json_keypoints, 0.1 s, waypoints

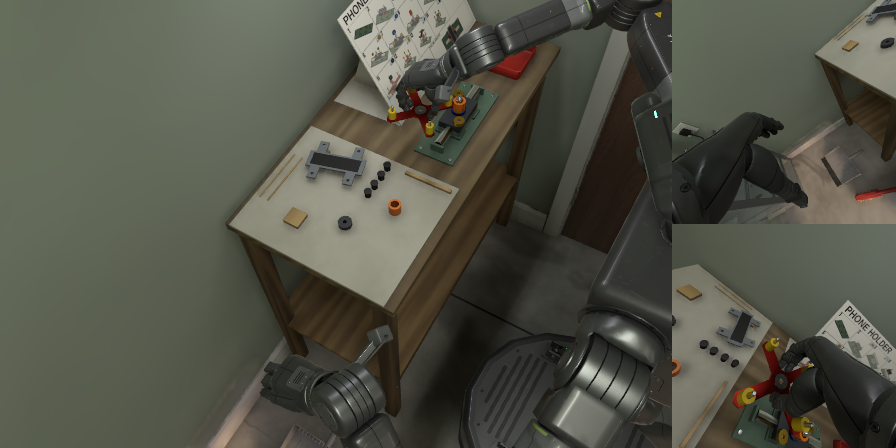R 559 -183 981, 4 -1 -100, 100 3 4, 37, tips 15 20 124, 23 71 125, 6 72 125, -10 42 56, -22 42 51. L 396 429 987, 0 0 -100, -100 0 0, 96, tips 15 12 123, 21 -106 124, 4 -106 125, -13 -107 122, -28 -104 102. Base. Camera 114 592 1926, 38 -40 -84, -82 -57 -10
{"right": {"points": [553.7, -181.7, 1100.7, 530.3, -183.6, 979.7, 587.1, -181.6, 982.0], "thumb": [14.8, 19.8, 124.1], "index": [23.2, 71.4, 125.0], "middle": [6.4, 71.9, 125.0], "ring": [-10.1, 42.3, 56.1], "little": [-21.7, 41.7, 51.3]}, "left": {"points": [396.2, 429.0, 1107.1, 337.9, 428.9, 987.3, 453.9, 428.9, 987.0], "thumb": [15.0, 12.0, 123.1], "index": [21.1, -105.6, 124.2], "middle": [4.0, -106.2, 125.3], "ring": [-12.6, -106.9, 121.5], "little": [-28.2, -104.4, 102.2]}, "base": [0.0, 0.0, 0.000]}

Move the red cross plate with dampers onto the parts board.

{"right": {"points": [577.6, -48.0, 1097.7, 561.1, -48.3, 976.9, 603.5, -46.4, 978.6], "thumb": [16.5, 39.0, 120.0], "index": [23.0, 61.7, 123.0], "middle": [5.5, 61.9, 122.1], "ring": [-10.1, 42.8, 55.5], "little": [-21.2, 41.2, 51.7]}, "left": {"points": [395.3, 428.7, 1107.4, 337.2, 428.5, 987.4, 453.2, 428.5, 987.3]}, "base": [0.1, 0.6, 0.000]}
